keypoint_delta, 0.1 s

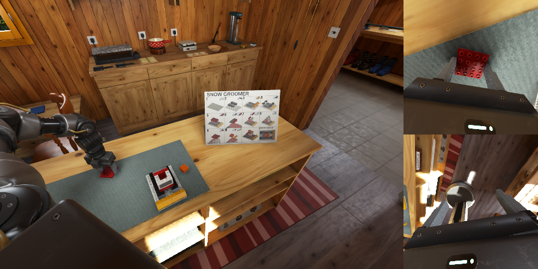R 462 312 135, 0 100 0, 88 0 -47, 110. L -456 672 483, 0 100 0, 100 0 -7, 63. Base. Head 28 42. Camera 693, 0 67 74, 100 0 0

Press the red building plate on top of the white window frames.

L504496499489500501511500498 B500500500 E499500
